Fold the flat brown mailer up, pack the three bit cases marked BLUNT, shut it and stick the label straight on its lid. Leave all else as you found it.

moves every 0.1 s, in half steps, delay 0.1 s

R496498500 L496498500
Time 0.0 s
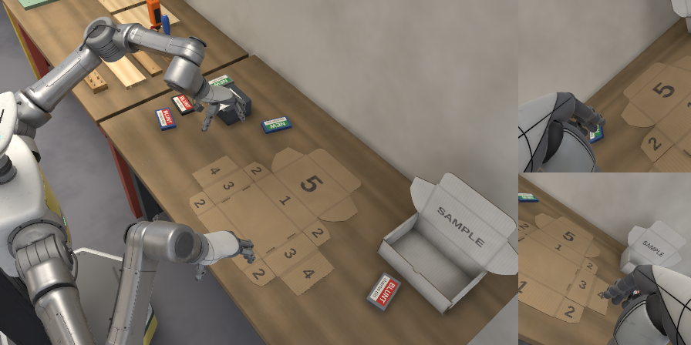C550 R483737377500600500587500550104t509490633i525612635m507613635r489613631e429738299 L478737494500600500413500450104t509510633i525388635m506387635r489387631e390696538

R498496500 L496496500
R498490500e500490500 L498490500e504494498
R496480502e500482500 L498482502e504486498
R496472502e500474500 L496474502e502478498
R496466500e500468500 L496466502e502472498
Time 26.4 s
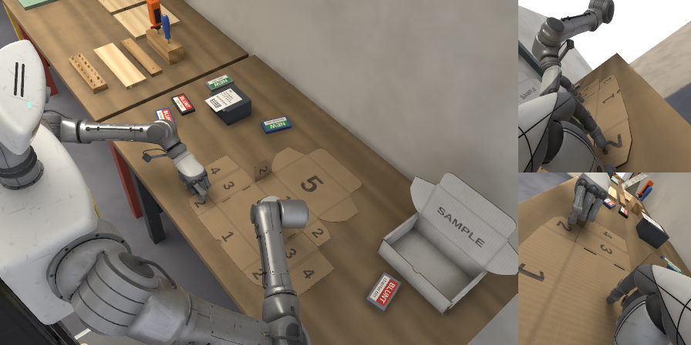C550 R512788437500600501462499592066t509495634i516606636m507547580r489543571e515734327 L457790464523595477433532566012t516470622i518430623m507453580r489456571e347735480

Rt501510502i500498501 L504470494487500485500
Rt500516502i500489502m500500498r500500498 L509464489492500493500t501496499
Rt501527502i501477503m500500496r500500497 L511466487498500500500t501494499
Rt502541500i502464501r500500497 L502484498506500506500
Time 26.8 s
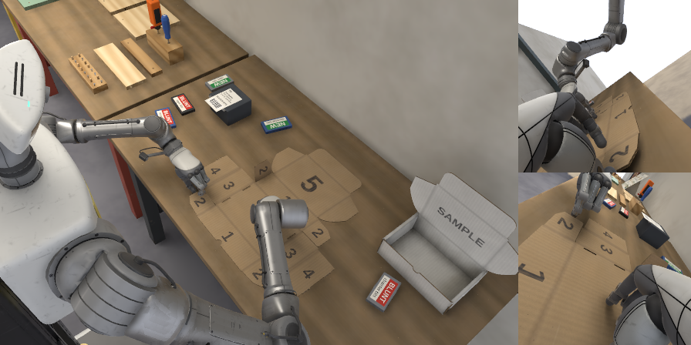C550 R512788437500600501462499592065t509494634i516604637m507547580r489543571e515734327 L458784463533588468437547562014t516472623i518430623m507453580r489456571e345736478

Rt502542499i502466500m500500497r500500497 L493510512513500513500t502493498
Rt501535498i502475498m500500497r500500497 L489532515515500517500t501497499
Rt499520498i501493498m500500497r500500497 L491542511515500517500t500501500
Rt497501500i500506499m500500497r500500497 L502532498511500511500
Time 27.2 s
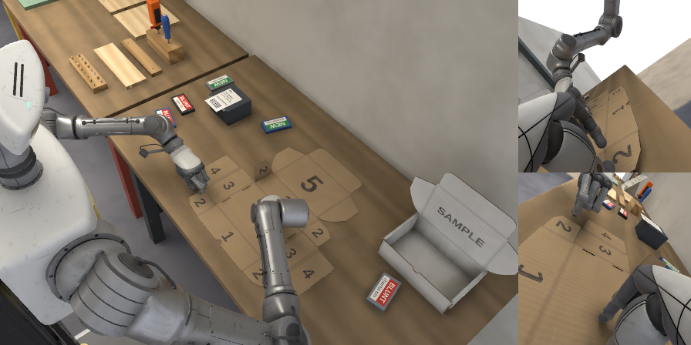C550 R512787437500600502462498592022t514522635i517573639m507547575r489543567e516734327 L457785465526593474434537565008t517466621i518430623m507453580r489456571e345734481

Rt494465499i499540495m500499504r500500505 L511512485506500504500t500502501
Rt494462499i499547494 L511484485496500494500
Rt493456497i500549491 L507464488487500485500t500501500
Rt493457495i500510498m500501503 L509454487489500487500
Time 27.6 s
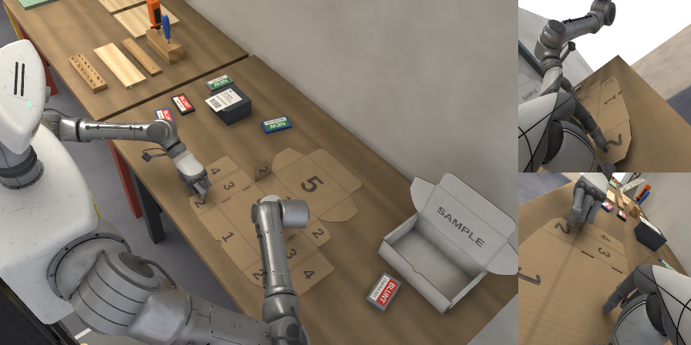C550 R511787438500600503461497592044t513518635i516611634m507546578r489543570e515734328 L458787463525594476433535566010t517468622i518430623m507453580r489456571e346735480

Rt495463492i500492503r500500501 L515450479494500496500
Rt497477493i500487505 L526452468500500502500
Rt499490496i500489503 L531460460504500504500
Rt500499500i500487504 L533474454509500509500
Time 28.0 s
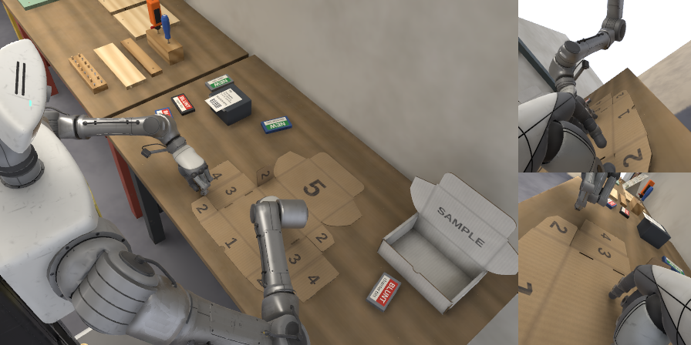C550 R511789437500600502461498592087t507479629i517617632m507547580r489543571e515734327 L461779459528592473434539565010t517468622i518430623m507453580r489456571e347734482

Rt500501500i499486504 L537488450511500511500
Rt501505501i500486503 L539508448511500511500
Rt501509502i500485503 L539522448509500511500
R503508492t502511503i501484503 L535526452
